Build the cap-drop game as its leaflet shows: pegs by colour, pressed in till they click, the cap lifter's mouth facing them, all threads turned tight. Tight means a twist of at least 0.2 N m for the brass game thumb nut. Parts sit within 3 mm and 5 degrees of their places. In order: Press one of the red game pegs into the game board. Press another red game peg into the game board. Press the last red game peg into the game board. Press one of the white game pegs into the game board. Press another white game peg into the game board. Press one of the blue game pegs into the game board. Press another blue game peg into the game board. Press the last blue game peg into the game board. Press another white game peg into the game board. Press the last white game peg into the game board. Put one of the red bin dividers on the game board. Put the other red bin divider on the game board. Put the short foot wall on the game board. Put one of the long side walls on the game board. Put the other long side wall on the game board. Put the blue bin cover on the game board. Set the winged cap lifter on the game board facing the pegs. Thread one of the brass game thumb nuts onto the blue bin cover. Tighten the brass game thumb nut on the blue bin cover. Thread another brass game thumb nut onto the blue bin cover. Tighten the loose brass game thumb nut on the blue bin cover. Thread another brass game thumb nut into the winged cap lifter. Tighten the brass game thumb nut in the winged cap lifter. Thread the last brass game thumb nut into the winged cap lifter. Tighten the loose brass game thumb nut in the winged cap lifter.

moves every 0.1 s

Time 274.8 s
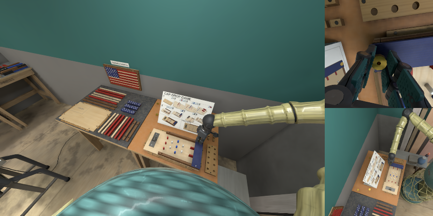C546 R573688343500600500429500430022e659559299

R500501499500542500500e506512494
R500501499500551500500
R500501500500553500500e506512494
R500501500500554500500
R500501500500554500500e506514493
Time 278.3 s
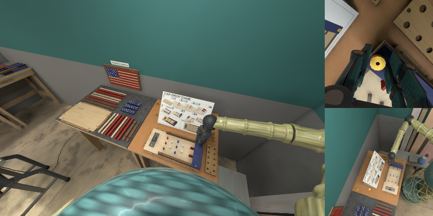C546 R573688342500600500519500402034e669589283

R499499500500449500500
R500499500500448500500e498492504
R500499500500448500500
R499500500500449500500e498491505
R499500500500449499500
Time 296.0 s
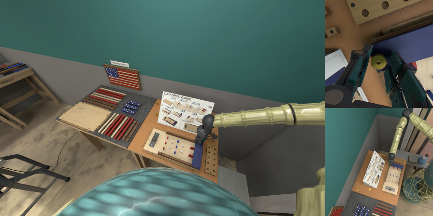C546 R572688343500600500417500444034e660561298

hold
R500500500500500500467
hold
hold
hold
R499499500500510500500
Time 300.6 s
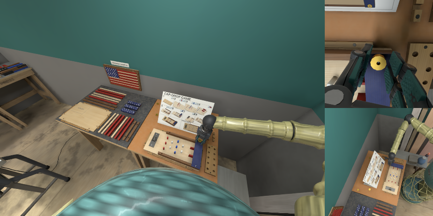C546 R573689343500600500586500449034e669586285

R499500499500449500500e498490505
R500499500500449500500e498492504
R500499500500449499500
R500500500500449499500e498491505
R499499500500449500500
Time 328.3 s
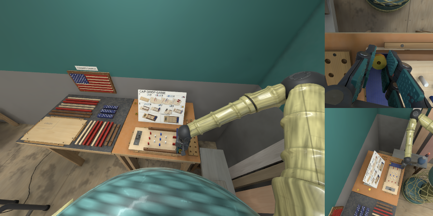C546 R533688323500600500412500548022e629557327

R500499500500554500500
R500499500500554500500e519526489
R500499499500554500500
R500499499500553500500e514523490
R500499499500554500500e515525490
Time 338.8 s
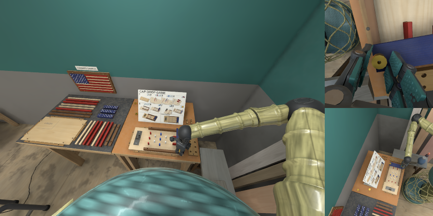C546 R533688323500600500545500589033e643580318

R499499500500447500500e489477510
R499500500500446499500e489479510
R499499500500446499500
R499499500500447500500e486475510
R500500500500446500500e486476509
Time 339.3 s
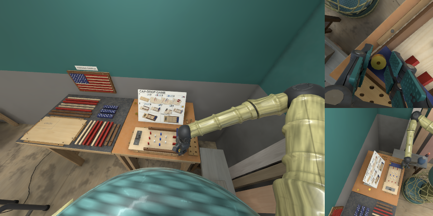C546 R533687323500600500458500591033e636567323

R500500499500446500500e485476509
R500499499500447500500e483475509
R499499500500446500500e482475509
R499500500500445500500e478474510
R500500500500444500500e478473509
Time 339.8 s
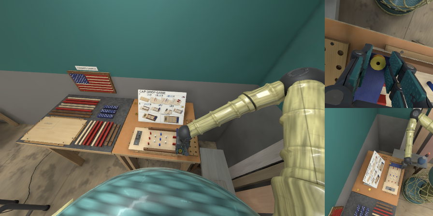C546 R533688323500600500400500502033e627554328

R500499500500443499500e474472510
R499499500500443499500
R499499500500444500500e469470509
R499500500500452500500e475477506
R500500499500472500500
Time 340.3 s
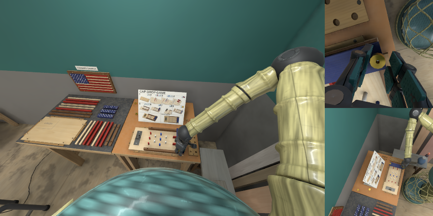C546 R533688323500600500441500419033e612540333

hold
hold
R500500500
R500500500500500500467
R500499500
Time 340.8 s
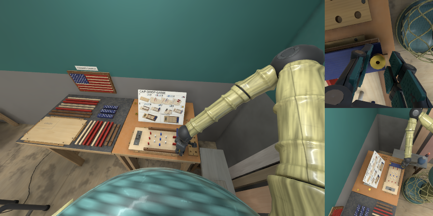C546 R533688323500600500444500417029e611538333

hold
R499499499
R499499499500507500500
R499499499500528500500e517515496
R499499499499548500500e528525493
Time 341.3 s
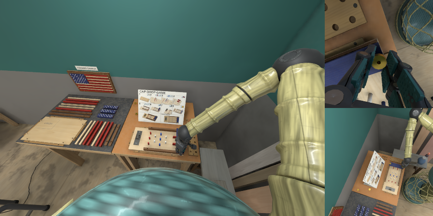C546 R533688323501600500424501435023e614541332

R500499499499555501500e532529490
R500499499500557501500e532530489
R500499499500557500500
R499499500500557500500e525528490
R499499500500556500500
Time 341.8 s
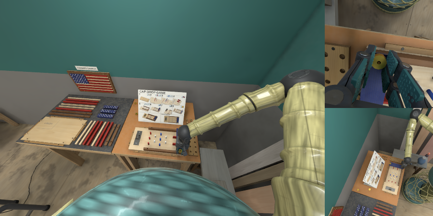C546 R533688323501600500406501534023e628556328

R500499500500554501500e520526489
R500499500500554501500e520527488
R500499500500554500500e518527489
R500499499500554500500
R500499499500554500500
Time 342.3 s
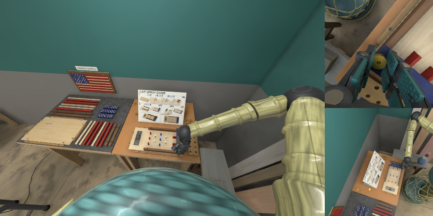C546 R533688323500600500479500598023e637570322

R500499499500554500500
R500499499500553500500e515530487
R500499500500553500500
R500499500500554501500e511525488
R500499500500554500500e510523489
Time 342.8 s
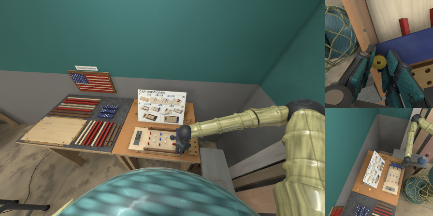C546 R533688323500600500572500569022e643582317

R500499500500554500500
R500499500500553500500e509522489
R500499500500554500500
R500500500500554500500e507523489
R500500500500553500500
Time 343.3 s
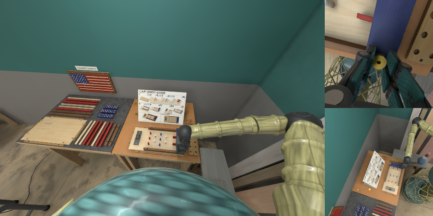C546 R533688323500600500597500477022e647594312

R501500500500554500500e507521488
R501500500500554500500
R501500499500554500500e506521488
R501500500500554500500e506523487
R501500500500547500511
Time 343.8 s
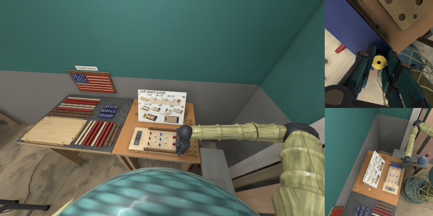C546 R533688323500600500533500406022e650606305

R501500499500527500500
R500500499
R499500500500501500500
R499500500500493500500
R499500500500473500500e499493504
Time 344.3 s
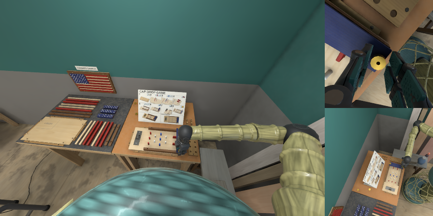C546 R533688323500600500528500404034e650607305

R499499500500455500500
R499499500501447500500e497480510
R499499500500446500500
R500500500500447500500e497480509
R500499500500446500500
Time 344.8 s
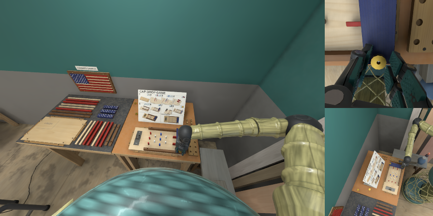C546 R533688323500600500595500469034e648597310

R499500499500446500500e494481510
R499499500500446499500
R499499500500446499500e493479511
R499499501500447500500
R500500500500447500500e493479509
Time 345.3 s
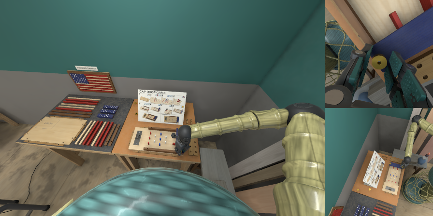C546 R533688323500600500577500564034e645585316

R500499500500446500500e492478509
R499499499500446500500e489478510
R499499500500447499500e489477511
R500500500500446499500
R500499500500446500500e488477509
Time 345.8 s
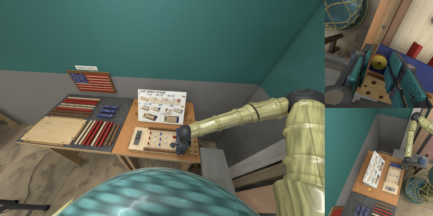C546 R533687323500600500486500599034e639572321

R499499500500447500500
R499500500500447500500e485476510
R499500500500446500500e485477509
R500499499500446500500e485476508
R500499499500446500500e482474509
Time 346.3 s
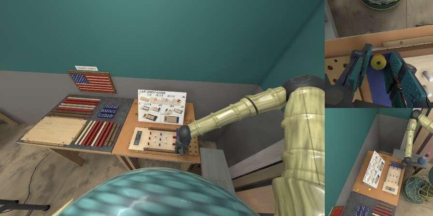C546 R533688323499600500409499542034e631560326

R499500500500445499500e478474511
R499500501500444499500
R499499500500444500500e475471509
R500499499500444500500e475472508
R500499499500444500500e472472508
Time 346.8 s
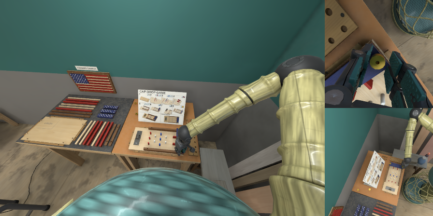C546 R533688323500600500418500442034e618546331

R500500500500451500500
R500500500500472500500
hold
R500500500
hold
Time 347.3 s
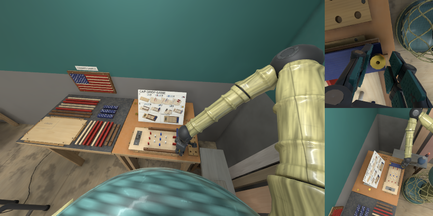C546 R533688323500600500444500417034e610538333

R499500500500500500467
Re501502500
hold
hold
R499499499500507500500
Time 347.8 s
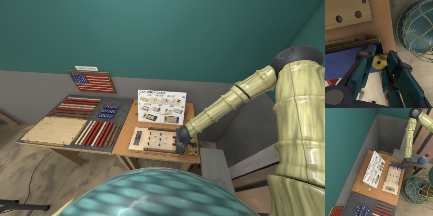C546 R533688323500600500443500418023e610539333

R499499499499528500500e518515495
R500499499499547500500e529526492
R500499499500555501500e532529490
R500499499500557501500e528529490
R500499499500557500500e526529490
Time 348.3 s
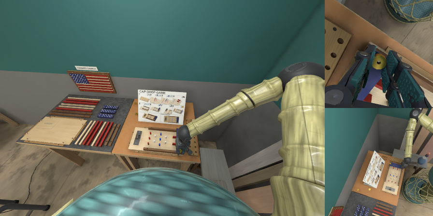C546 R533688323500600500400500492023e622550330

R500500500499557500500e526530489
R500500500499556501500
R500499500500556501500e520526489
R500499500500555500500e519528489
R500499499500555500500
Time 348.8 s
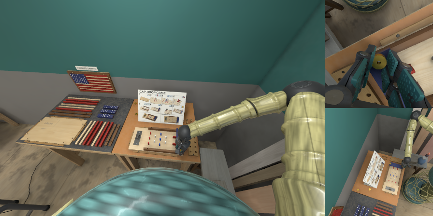C546 R533688323500600500443500582023e634565324

R500499499500554500500e516526489
R500499500500554500500
R500499500500554500500
R500499500500553500500e513524489
R500499500500554500500
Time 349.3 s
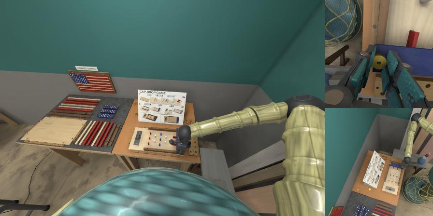C546 R533688323500600500538500592022e641577319

R500499499500554500500e511524489
R500500500500554500500e510524489
R500500500500554500500e511524488
R500500500500553500500
R500500500500554500500e509521489
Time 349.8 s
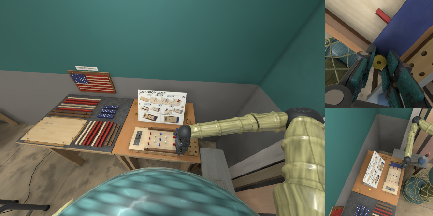C546 R533688323500600500598500519023e646590314

R500500500500555501500
R500500500500555500500e507522489
R500500500500556500500e505523489
R501500500500556500500e507523487
R501500500500545500500
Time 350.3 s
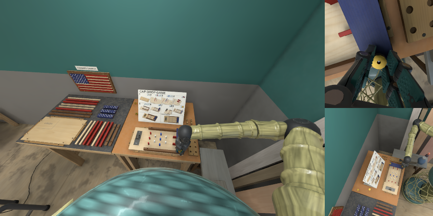C546 R533688323500600500570500428023e649601308

R501500500500523500500
R501500500500508500500
hold
hold
R501500500500516500500e502508495
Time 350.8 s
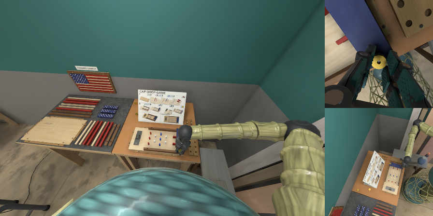C546 R533688323500600500559500419024e650603307

R501500500500528500500
R501500500500522500500
hold
hold
hold
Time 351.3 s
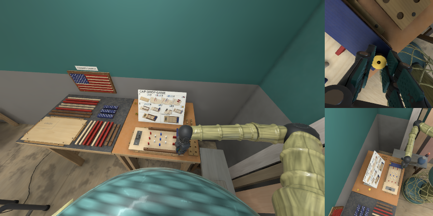C546 R533688323499600500537500407023e650606305

R501500500500500499513
hold
hold
R499500500
hold
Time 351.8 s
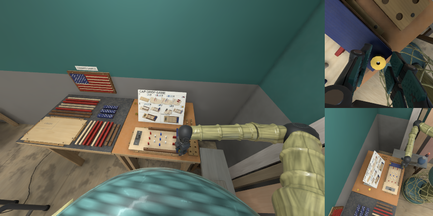C546 R533688323500600500537500407036e650606305

hold
hold
R500489499
R499479500500497500503e502489502
R497480504500482500500e499486506
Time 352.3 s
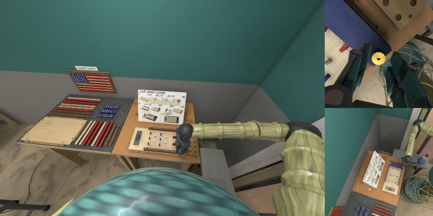C546 R533683323500600500542500409039e650604306

R494487507500466500500e495483511
R492491510500459500500e492481514
R492492512500458500500e489481515
R491493512500458500500e491482514
R491494512500458500500e489483514
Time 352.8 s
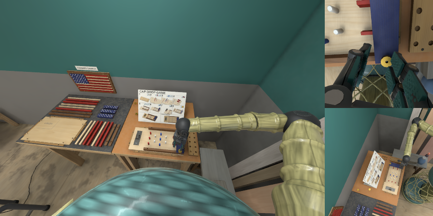C546 R529678329500600500593500463039e646594313

R491494513500458500500e488483514
R492495512500461500500e489485512
R495497507500475500500
R498499502
hold
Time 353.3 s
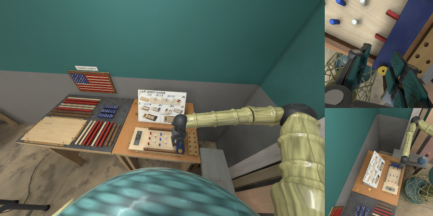C546 R526677333500600500600500508039e642588318

hold
Re499493502
Re495478507
Re491469510
R499499500e489465511
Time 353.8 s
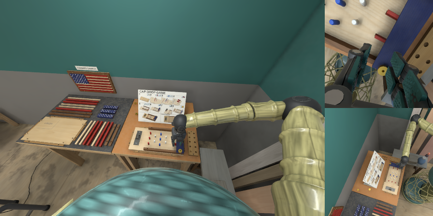C546 R526677333500600500600500508039e640580320

Re486463511
Re484462511
Re483463510
Re483464509
Re480464509
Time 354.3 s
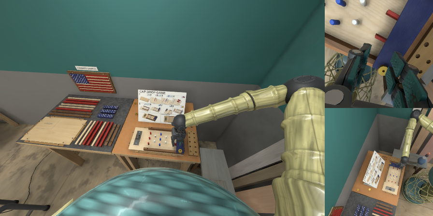C546 R526677333500600500600500508039e632561326

R499499500e480465508
Re477465508
Re475465507
Re473465506
R499500499e472466506
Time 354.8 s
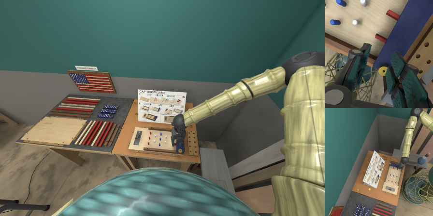C546 R526676333500600500600500508039e619542330

Re471466505
Re468467504
Re466468503
Re464468503
Re463470502
